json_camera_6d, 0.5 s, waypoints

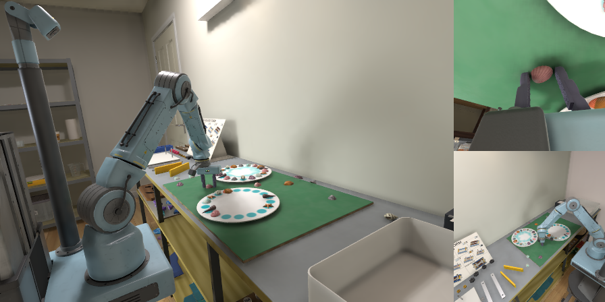R -97 152 1114, 9 98 20, 97 -5 -22, 38. Camera 1221, -9 -98 -20
{"arm": {"position": [-0.097, 0.152, 1.114], "rotation": [0.207, -0.211, 0.955, 0.974, -0.049, -0.221], "gripper": 0.038}}

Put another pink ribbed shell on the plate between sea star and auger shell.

{"arm": {"position": [-0.097, 0.152, 1.113], "rotation": [0.207, -0.211, 0.955, 0.974, -0.048, -0.221], "gripper": 0.021}}
